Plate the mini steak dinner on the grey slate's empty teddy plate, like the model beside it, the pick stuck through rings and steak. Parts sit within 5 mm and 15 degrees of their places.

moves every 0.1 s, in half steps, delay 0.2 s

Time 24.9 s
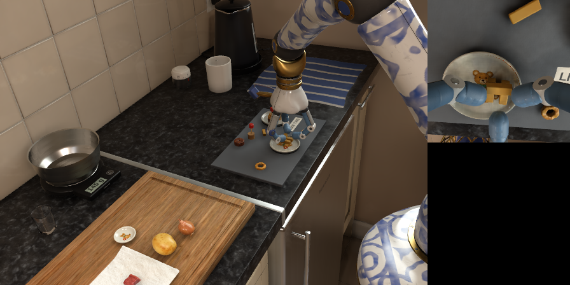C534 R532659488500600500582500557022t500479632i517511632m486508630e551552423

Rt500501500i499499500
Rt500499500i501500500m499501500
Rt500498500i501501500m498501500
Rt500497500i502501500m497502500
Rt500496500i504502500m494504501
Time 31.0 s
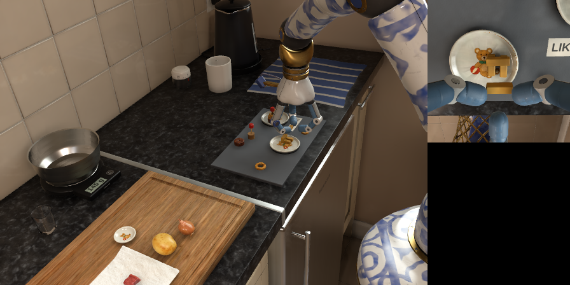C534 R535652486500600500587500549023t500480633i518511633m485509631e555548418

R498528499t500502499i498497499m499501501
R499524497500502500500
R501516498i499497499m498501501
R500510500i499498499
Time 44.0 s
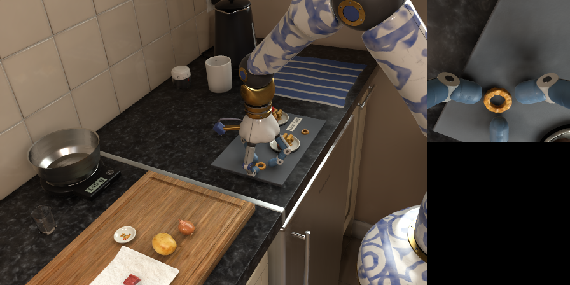C534 R512662465500600500551500586034t500475632i521512633m479513632e549550412

Rt500510500i493496500m507496500
Rt500502500i499499500m501499500
Rt500502499i497498498m503498498
Rt500501500i497498500m503498500
Ri496498500
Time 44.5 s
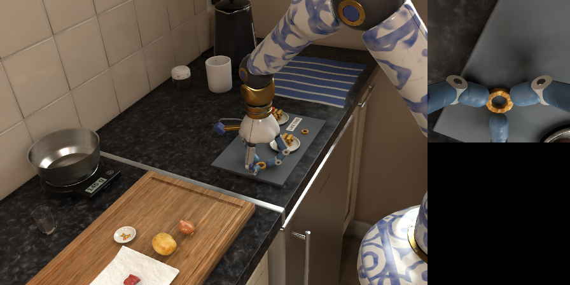C534 R512662465500600500551500586024t500480632i518510633m482511632e549550412

Rt500503501i496498501m503498501
Rt500499500i499500500m501500500
Rt500501498i497498497m503498497
Rt500502498i496497497m504498497
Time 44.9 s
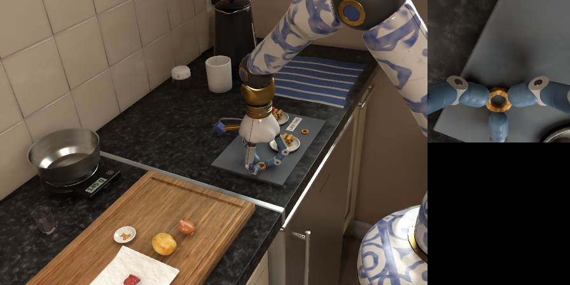C534 R512662465500600500551500586020t500482633i515509633m484509633e549550412

Rt500504499m504498498
Ri496498498
R500500500
R500494500
R502484501
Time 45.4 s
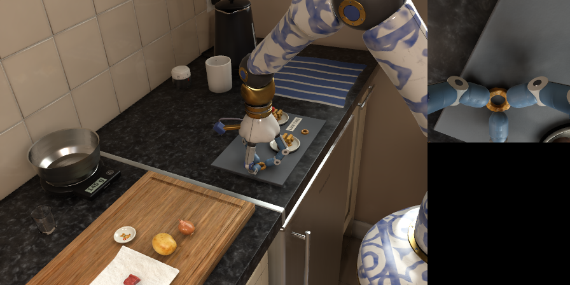C534 R512662465500600500551500586019t500482632i515508632m484509632e549550412

R509466509
R520454523
R537456542
R550466559
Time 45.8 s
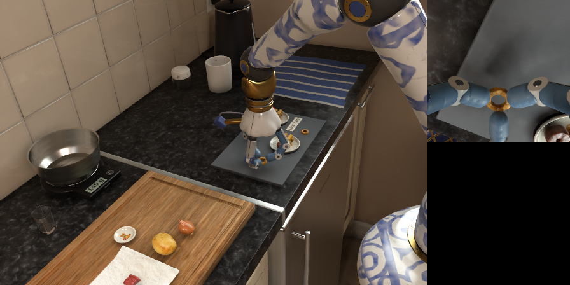C534 R513657466500600500551500586019t500483633i515508632m484509632e551548411

R553480562
R547492554
R534500539
R522504524
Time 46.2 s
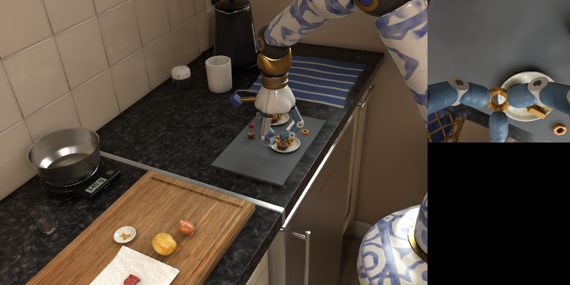C534 R523651478500600500551500586019t500482633i515508632m484509632e555547415

R509504509
hold
hold
R498512499
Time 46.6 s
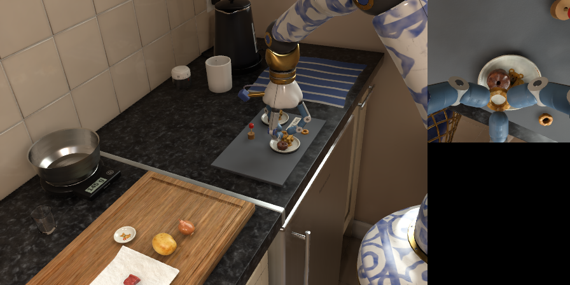C534 R527652482500600500551500586019t500482633i515508632m484509632e556547418

R497524501
R499526502
R500522500
R500516500
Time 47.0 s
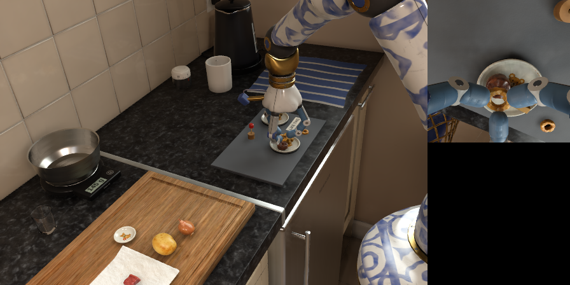C534 R527655482500600500551500586019t500482633i515508632m484509632e555548419

R500510500
R500506500
hold
Rt500503498i496499499
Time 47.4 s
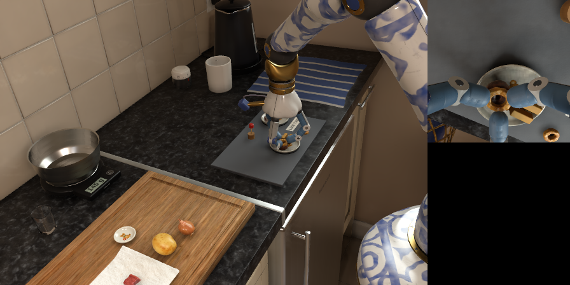C534 R527658482500600500551500586019t500483633i515508632m484509632e553549420

hold
hold
hold
hold
Rt500501499i498499499m502499499
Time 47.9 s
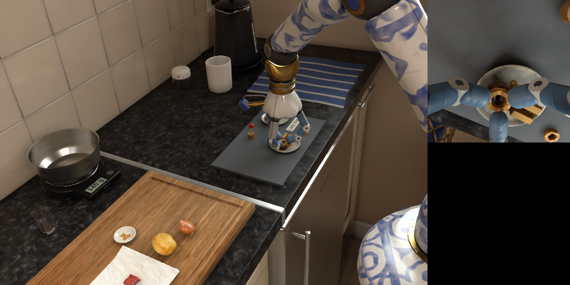C534 R527658482500600500551500586019t500483632i514509632m484509632e553549420

Rt500499500i500499500m501500500
Ri501500500m499500500
Rt500498500i502501500m498501500
R500502500t500498500i503502500m497502500
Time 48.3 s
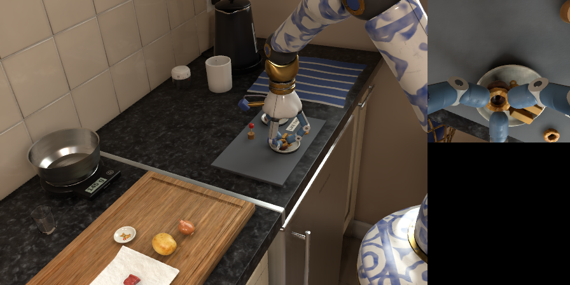C534 R527658482500600500551500586019t500482632i514509632m485509632e553549420

Rt500497500i503502500m497502500
Rt500496500i504502500m497502500
hold
hold
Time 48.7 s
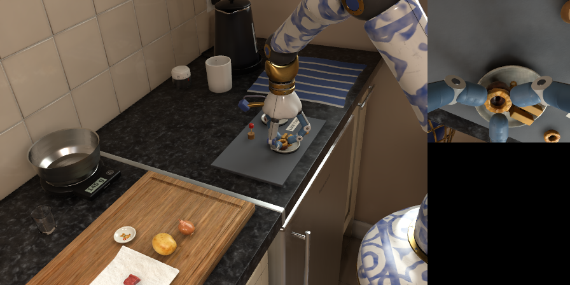C534 R527658482500600500551500586025t500479632i517511632m482511632e553550420

hold
Ri501500500
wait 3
R500492500
R503482503
R515474513500492500500
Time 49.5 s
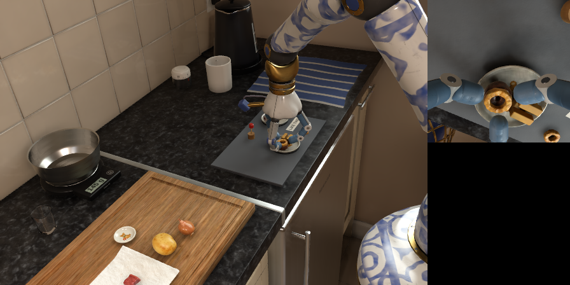C534 R527658482500600500551500586030t500477632i520512632m480512632e553550420

R527472526500482500500
R544478544500472500500
R558488555500466500500
R556496554500468500500
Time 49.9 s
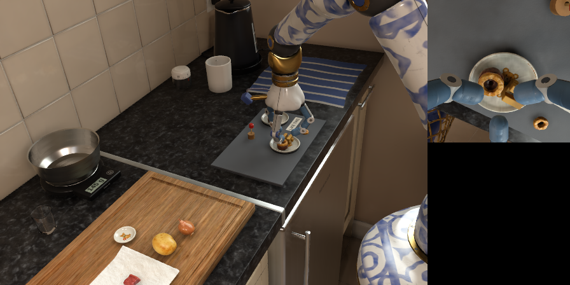C534 R530654485500600500546500589030t500477632i520512632m480512632e556548421

R548500545500472500500
R534502532500480500500
R521504520500488500500
R509504509502494501500
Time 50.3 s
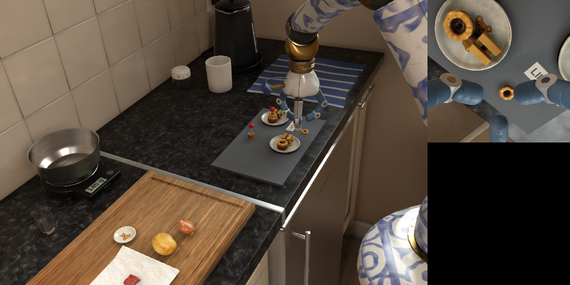C534 R541652496500600500524500597030t500477632i520512632m480512632e560549428

hold
hold
hold
R500518500
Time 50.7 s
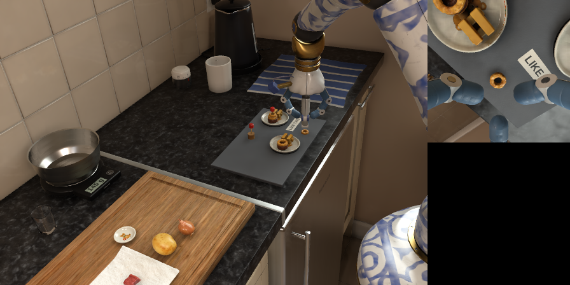C534 R544653498499600500518500598030t500477632i520512632m480512632e561549430

R502536501
R502540501
R501534498
R501524498
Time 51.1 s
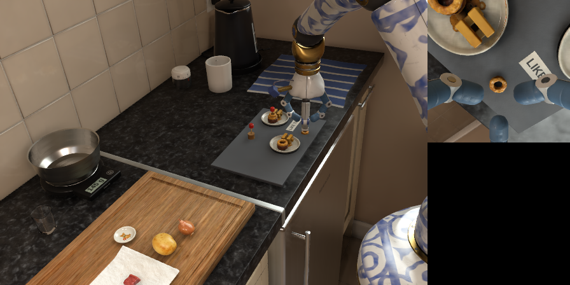C534 R544657498500600500518500598030t500477632i520512632m480512632e560551431

R500514500
R499506502
hold
hold
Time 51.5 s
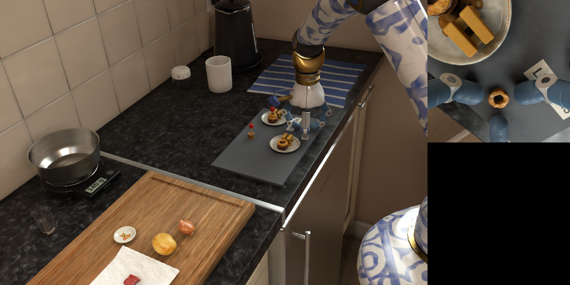C534 R544662498500600500518500598030t500477632i520512632m480512632e558552433

hold
Rt500506500i495497500m504497500
Rt500511500i490494500m509495500
Rt500509500i492495500m508496500
Rt500501499i497498498m503498498
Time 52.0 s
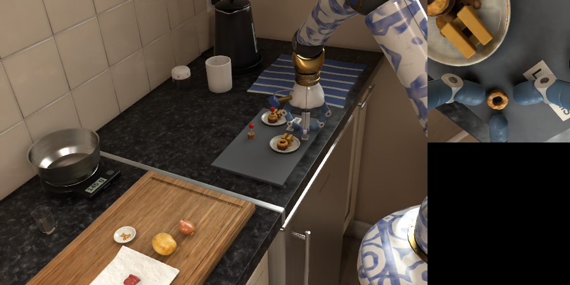C534 R544662498499600500519500598025t500480632i518511633m482510632e558553433

Rt500501498i497498497m503498497
hold
Rt500503499i497498498m504498498
hold
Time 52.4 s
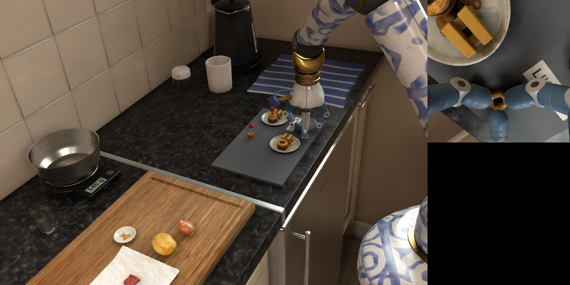C534 R544662498499600500519500598014t500485631i513507631m487507631e558553433

R500494500
R500488500
R496474494i496499498
R487456487
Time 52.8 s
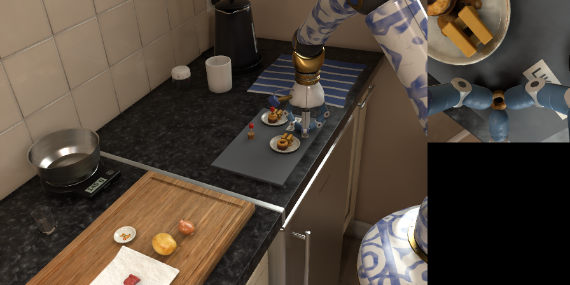C534 R544661498499600500519500598013t500485632i513507631m487507631e558552433

R470448471
R449454451
R440468440499500497500
R441484443
